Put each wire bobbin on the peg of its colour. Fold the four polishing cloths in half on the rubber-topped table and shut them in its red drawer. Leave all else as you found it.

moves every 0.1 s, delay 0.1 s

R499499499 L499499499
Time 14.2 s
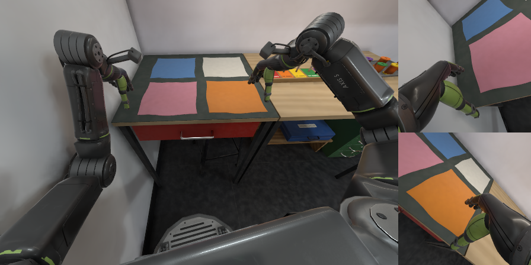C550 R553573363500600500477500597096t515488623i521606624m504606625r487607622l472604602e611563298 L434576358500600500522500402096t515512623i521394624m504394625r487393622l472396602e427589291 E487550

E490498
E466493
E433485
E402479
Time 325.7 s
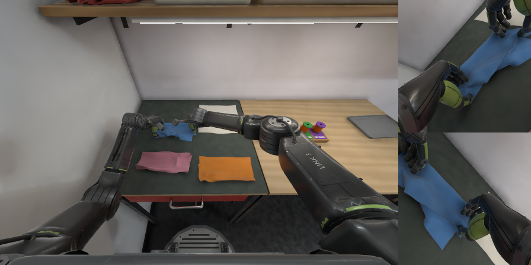C549 R488644383499600504475495597029t515527623i521568625m504572625r488571621l472573609e553572312 L444643379501600506475507403031t515476623i521431624m504429624r487431622l472429609e425614281 E500549

Rt501492502m500499500 Lt500499500i500499501r500500499l500499500
Rt501496501m499500500r500495500l500496500 Lt500500501i500497501m500499501r500499500
Rt501504499i500497499m500499499r500494500l500494500 Lt500495499i500500501m500500501r500501500l500501500
Rt501510498i500494499m500497499 Lt500489498i500504499m500502500
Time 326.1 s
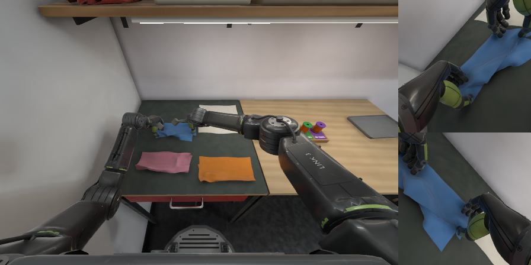C549 R488643383499600505475495597033t515524624i521573626m504573625r488572621l472574609e553572312 L444643379501600506475507403033t515478624i521431625m504429625r487432621l472430609e425614281 E500549

Rt500499500i500499500m501500500r500499500l500499500 Lt501486497i500506499m500504499r500503500l500503500
Rt501503500i500499500m500499500r500499500l500499500 Lt501489498i500504499
Rt501507499i500497500m500498500r500498500l500498500 Lt500497500i500501500r500502500l500502500
Rt500496501i500501500m500499500r500503500l500503500 Lt499503501m500501500r500502500l500502500
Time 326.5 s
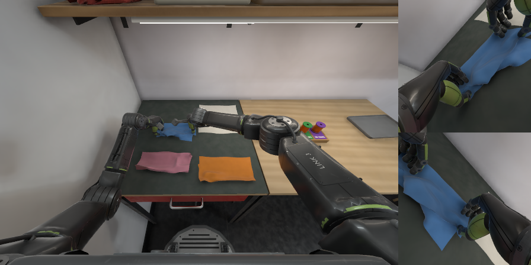C549 R488644383499600505475495597029t515527623i521570625m504572625r488568621l472570609e553572312 L444643380501600507475507403019t516467622i521434624m504432625r487435622l472432609e425614280 E500549

Lt499504502
Rt500497501i500501501r500501500l500501500 Lt500504501l500502500
Rt501504500i500497500m500499500r500495500l500495500 Lt500504501i500499500r500499500l500499500
Rt501509499i500494499m500498500 Li500497501m500499501r500498500l500498500
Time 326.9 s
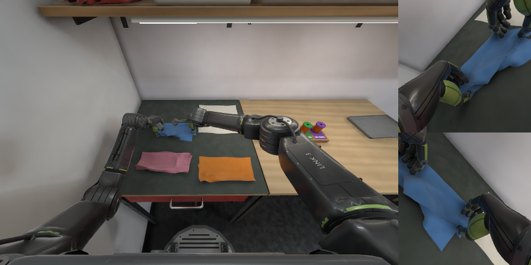C549 R488644383499600505475495597029t515526624i521570625m504570625r488570621l472572609e553572312 L444643379502600507475507403020t516468623i521435624m504432624r487437622l472434609e425614280 E500549

Rt501500500i500498499m500501500r500496500l500496500 Lt500499500i500500501m500500501r501500500l501500500
Rt501505499i500497499m500499500r500497500l500497500 Lt500493499i500503500m500502500r500501500
Rt501510498i500496500m500498500 Lt501489498i500505499m500503499
Rt501513497i500494499m500496499 Lt500492498m500503499r500502500l500501500
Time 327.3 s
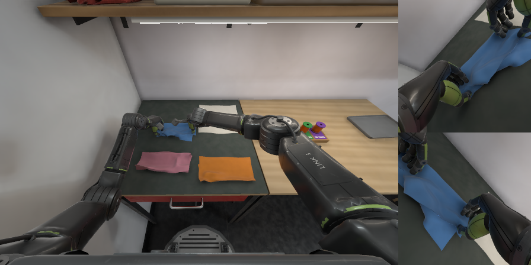C549 R488644383499600505475495597025t515528624i521566625m504570625r488564621l472567610e553572312 L444643380501600507475507403019t516467623i521434625m504432625r488436622l473434609e425614280 E500549

Lt500498500l500502500
Ri500496499m500497500r500498500l500498500 Lt499503501i500501500r500502500
Rt500501500i500499500m500499500 Lt499505502i500500501
Rt500496502i500501501m500500501r500498500l500498500 Lt500505502i500499501m500500501l500501500
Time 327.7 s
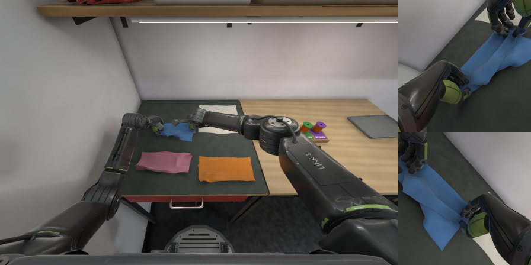C549 R488644383499600505475495597009t516539621i521560624m504566624r488563621l472565610e553572312 L444643379502600507475507403010t516461622i521437624m504434624r488438622l473436609e425614280 E500549

Rt500495502 Lt500504501r500501500
Rt500494502i500502501r500499500l500498500 Lm500501501r500502500l500502500
Rr500498500
Rm500499500 Lt500502501
R501500498502500501500t500495501 L501501498501500500500
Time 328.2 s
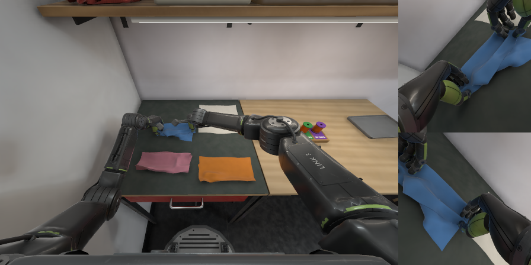C549 R488644383499600505475495597011t516537622i521561625m504566625r488560621l472562610e553572312 L444643379502600507475507403015t515465623i521437625m504434625r488440622l473438609e425614280 E500549

R501499498507500502500t499494502 L501500498504500499500
R501499497507500502500 L501499498505500498500
Rt499491502i500505501m500501501r500508500l501507500 L501500498503500499500r500501500
R501500498501500500500t500490502 Ll500501500
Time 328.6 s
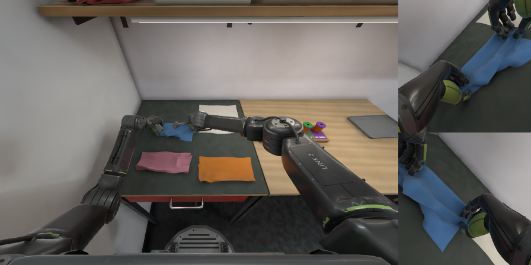C549 R488643383497599512476488596013t515535623i521562625m504565625r488559621l472561610e556573311 L444643379503599512475512404015t515465624i521437625m504435625r488440622l473439609e425615278 E500549

Rt500488501i500504500m500501500l500506500
Rt500489502
Rt500493502i500498500m500498500r500499500l500498500
Rt500500501i500498500m500499500r500494500l500494500 Lm500501500l500499500
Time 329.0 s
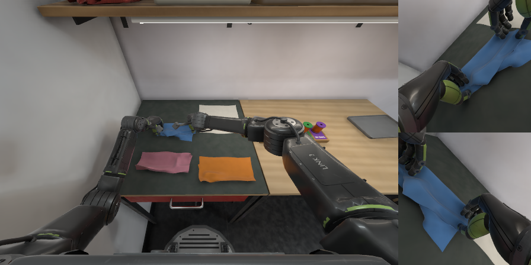C549 R488643383497599513476487596021t515530624i521566625m504566625r488567621l472568610e556573311 L444643379503599513475513404015t515465624i521436625m504435625r488441622l473439609e425616277 E500549

Rt501507498i500496499m500498499 Lt500503501i500501500r500498500l500498500
Rt500502500i500498500m500499500r500494500l500495500 Lm500502500r500496500l500496500
Rt501507498i500496499m500498499
Rt500499500i500501500m500501500r500499500l500499500 Lt500504501
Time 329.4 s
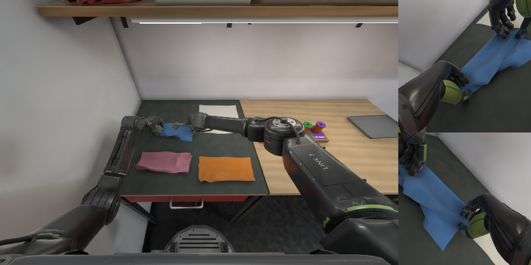C549 R488643383497599512476487596017t515532624i521563625m504564625r488562621l472563610e556573312 L444643379503599513475513404014t515465624i521437625m504436625r488441622l473438609e425616278 E500549

Rt501506499i500497499m500498500r500499500l500499500 Lt500502501m500502500r500501500l500501500
Rt500500501i500498501m500497501 Lt500499500i500501500m500501500r500505500l500505500
Lt501493498i500504499m500502499
Rt500500501i500498501m500496500 Lt501488496i500507498m500503498r500504500l500504500
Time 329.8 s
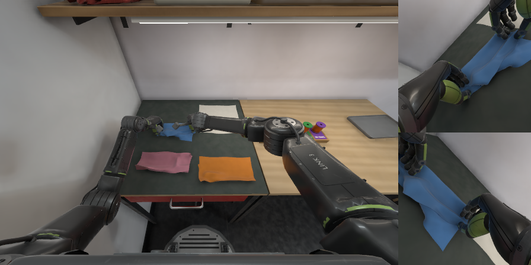C549 R488643383497599512476487596011t515535623i521561625m504563625r488559621l472561610e556573312 L444643379503599513475513404013t515465624i521438625m504438625r488439622l473437609e424616278 E500549

Rt500503499i500499499m500499499r500497500l500497500 Lt502487496i500507498m500504499
Rt500498501i500499500m499500500r500499500l500499500 Lm500503499
Rt500504499i500496499m500499500r500495500l500496500
Rt501509498i500494499m500497500 Lr500501500l500501500
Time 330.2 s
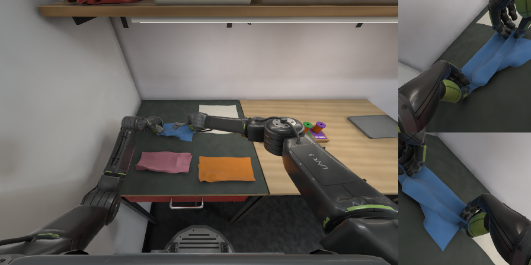C549 R488643383497599512476487596008t515536624i521559625m504560625r488558622l472559610e556573311 L444643379503599512475513404001t516457622i521442624m504441624r488443622l472441609e425616277 E500549

Rt501512496i500493498m500496499 Lt500494498i500505499m500502500
Rt501511496i500494498r500498500l500498500
Rm500497499l500498500 Lr500501500l500501500
Rr500499500 Lt501493497m500502499r500502500
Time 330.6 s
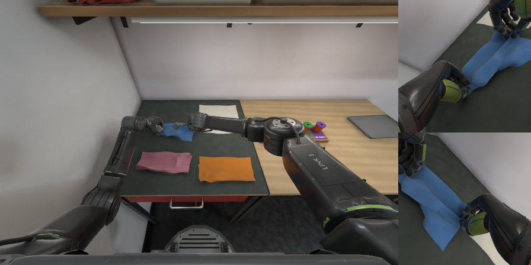C549 R488644382497599513476487596000t515542622i521555625m504556624r488554622l472556610e556573311 L444643379503599513475513404000t516457622i521442625m504442625r487443622l472442609e425616277 E500549

Ri499494498 Li499505498l500501500
Rt501507498r500499500 Lm500502499
hold
Rl500499500
Rm500499500r500499500 Lt501493498
Rt501508498i500493498
R501500500
Rt501508497m500498499l500499500
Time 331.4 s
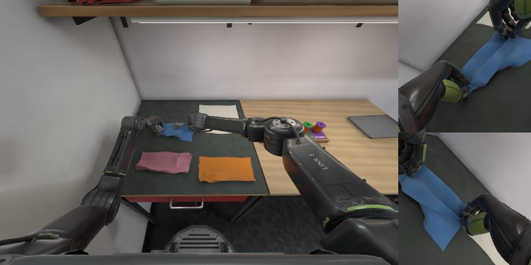C549 R488644382497599513476487596000t515543622i521556625m504555624r488551622l472554610e556573311 L444643379503599513475513404000t516457622i521442625m504442624r487445622l472443609e425616277 E500549

Ri499492497r500499500
Ri499491497l500499500 Ll500501500
Rt501509497
hold
Rt501509497
Rm500498500
Rl500499500
Rr500499500
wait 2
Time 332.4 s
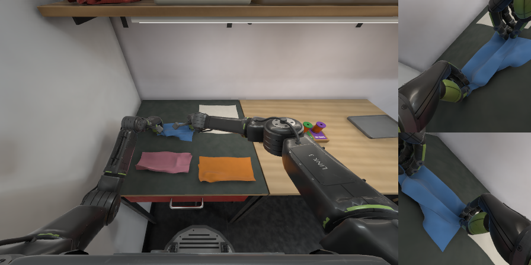C549 R488644383497599513476487596000t516543623i522555625m504554624r488550622l472552610e556573311 L444643379503599513475513404000t516456622i521442625m504442624r487445622l472444609e425616277 E500549

R501499499 L500498499
hold
R501497499 L500496499
R501495499 L501494499
R501493499 L501493499m500502499
R501492498 L500492499
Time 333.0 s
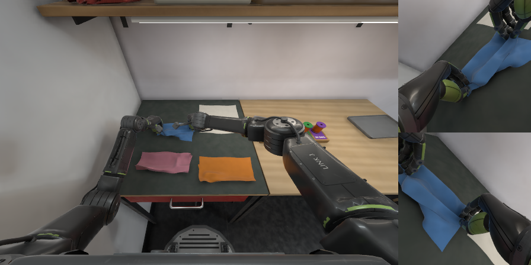C549 R489643383497599513476487596000t516543623i522555625m504553624r488549622l472552610e557573311 L444642379503599512475513404000t516456622i521441625m504442624r487445622l472444609e424615277 E500549

R501492498 L500492499
R500492499 L500492499
R501492498 L500492499
R501490497 L500490499
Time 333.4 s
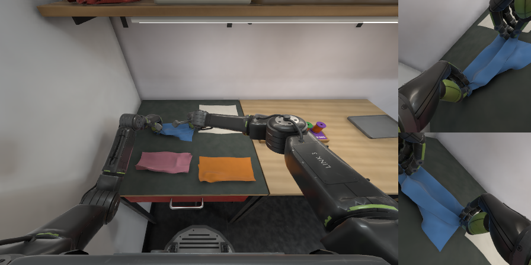C549 R488640383497599513476487596000t516543623i522555625m504553624r488549622l472552610e557571312 L444639379503599513475513404000t516456622i521441625m504442624r487445622l472444609e424615278 E500549

R501487497501500500500 L500487498501500500500
R501484496502500501500 L500484498502500500500
R501483495503500501500 L499483497502500499500
R502482495 L499481496503500499500
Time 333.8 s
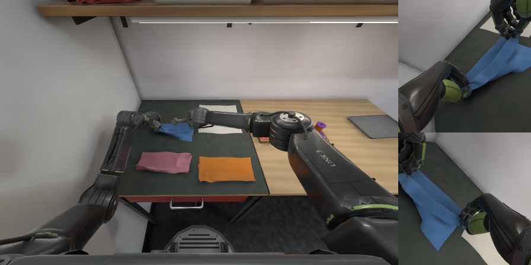C549 R488635381496599514476485596000t516543623i522555625m504553624r488549622l472552610e560568312 L444634378503599514475514404000t516456622i521441625m504442624r487445622l472444609e423614278 E500549

R501481494502500501500 L499481496503500500500
R501482494503500501500 L499482496502500500500
R502482495503500501500 L499481497502500499500
R502481495502500500500 L499481497503500499500
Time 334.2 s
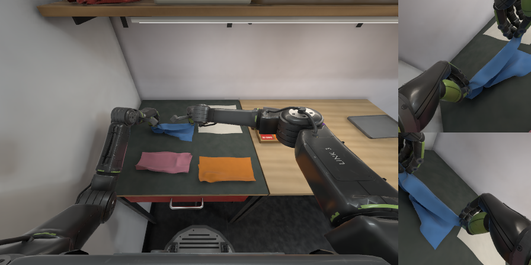C549 R489627380495598518476481595000t516543623i522555625m504553624r488549622l472552610e564565312 L443627377504598518475518405000t516456622i521441625m504442624r487445622l472444609e422614278 E500549

R501481494502500500500 L499481497
R501482494502500501500 L499482496502500500500
R501483495502500501500 L499483496503500499500
R502485496502500500500 L499486497
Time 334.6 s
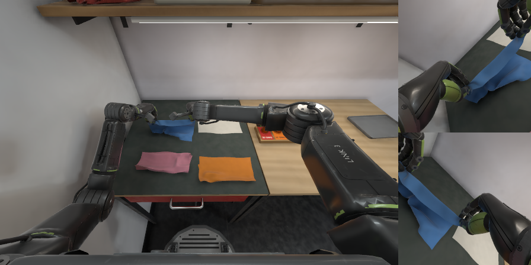C549 R489619378494597522476478595000t516543623i522555625m504553624r488549622l472552610e567561313 L442619377505598522476522406000t516456622i521441625m504442624r487445622l472444609e420613278 E500549

R502490497502500500500 L500490498501500500500
R501494498 L500493499
hold
hold
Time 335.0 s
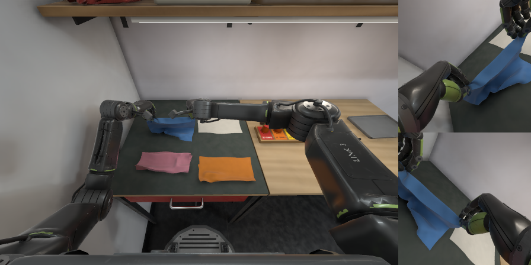C549 R489615377494597524476475594000t516543623i522555625m504553624r488549622l472552610e568559313 L442614376506597523476524406000t516456622i521441625m504443624r487445622l472444609e419613279 E500549

hold
hold
Le509503501
Le521506502
Le527506503
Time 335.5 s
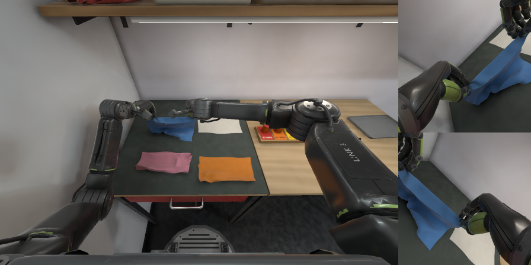C549 R489615377494597524476475594000t516543623i522555625m504553624r488549622l472552610e568559313 L441614376506597524476524406000t516456622i521441625m504443624r487445622l472444609e421613279 E500549

Le528505503
Le526503503
hold
hold
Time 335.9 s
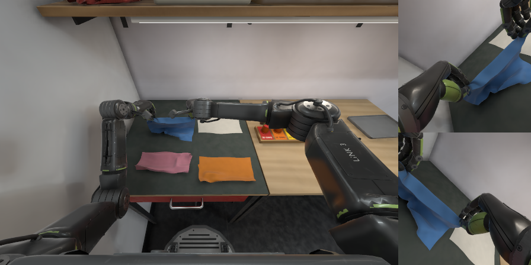C549 R489615377494597524476475594000t516543623i522555625m504553624r488549622l472552610e568559313 L442614376506597523476524406000t516456622i521441625m504443624r487445622l472444609e432616280 E500549

hold
hold
hold
R501498499
R501497498 L501497498501500500500
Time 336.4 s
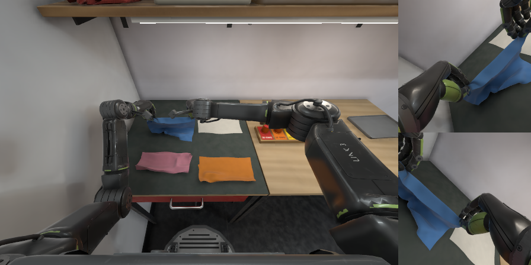C549 R489615377494597524476475594000t516543623i522555625m504553624r488549622l472552610e568559313 L442615376506597523476524406000t516456622i521441625m504443624r487445622l472444609e433616280 E500549

R501494498 L501494498e494499500
R501489496501500501500 L500489497501500500500e487497501
R501485495502500501500 L500485496501500500500e483495502
R500482494502500500500 L501482495502500499500e483494502
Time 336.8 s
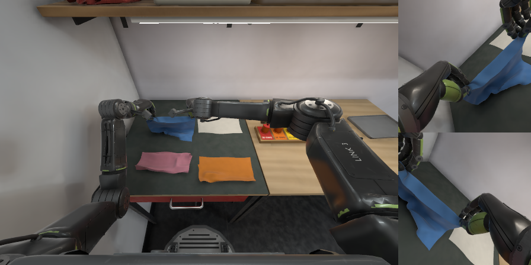C549 R489614377494597524476475594000t516543623i522555625m504553624r488549622l472552610e569558312 L442613376506597524476525406000t516456622i521441625m504443624r487445622l472444609e430615280 E500549

R501480494502500500500 L501480494e488495503
R501479494502500501500 L501479494502501500500
R501479494502500501500 L502479495502500500500
R501479494502500500500 L501479495502500499500
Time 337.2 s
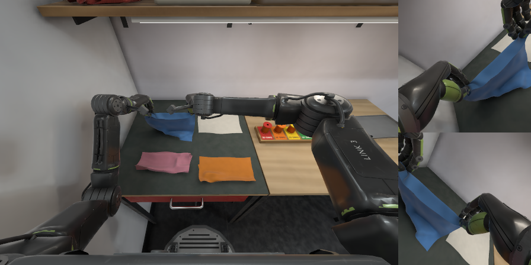C549 R489605374493596528477472593000t516543623i522555625m504553624r488549622l472552610e571554312 L442604374507596527476528407000t516456622i521441625m504443624r487445622l472444609e425613281 E500549

R501480494502500500500 L501479495502500499500
R500479494502500501500 L501479495502500500500
R500480493502500501500 L501479495502500500500
R501479493 L501480495502500499500
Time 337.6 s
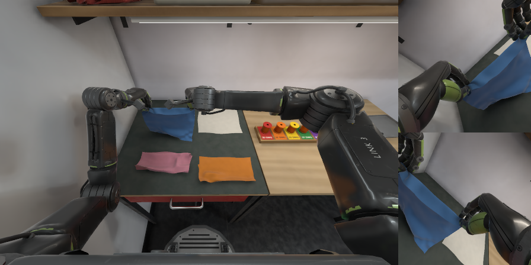C549 R489596372492595531477468592000t516543623i522555625m504553624r488549622l472552610e573550312 L442595372507595530476531408000t516456622i521441625m504443624r487445622l472444609e424611284 E500549

R501480494502500500500 L501480495502500499500
R501481494 L502481495
R501483495502500501500 L501483495502500500500
R500489496 L501488496
